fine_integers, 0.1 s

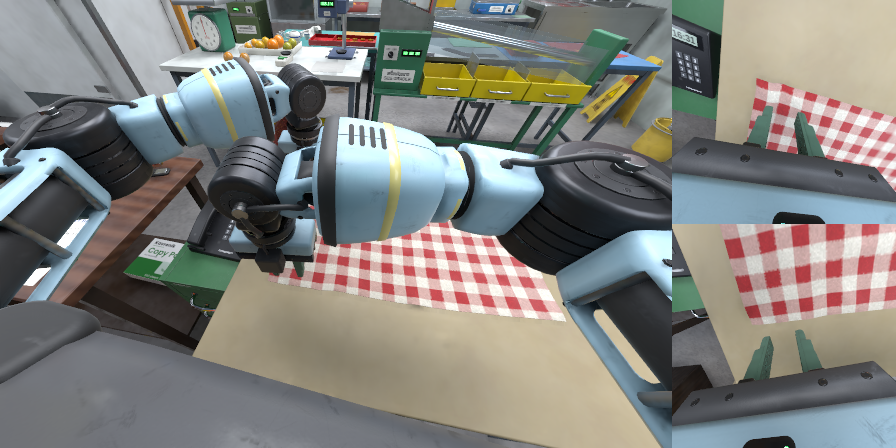R 383 145 82, 5 0 -100, 16 -99 1, 32. L 628 176 84, 5 1 -100, 12 -99 -1, 32. Base. Camera 209 17 443, 63 14 -76, 22 -98 0
38338,14500,8245,31274,2459,819,3250,62826,17648,8362,-31258,-1941,-781,3180,0,0,0

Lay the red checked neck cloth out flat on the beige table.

38393,14460,8233,31272,2459,813,3250,62866,17629,8330,-31259,-1940,-776,3180,166,2620,-145
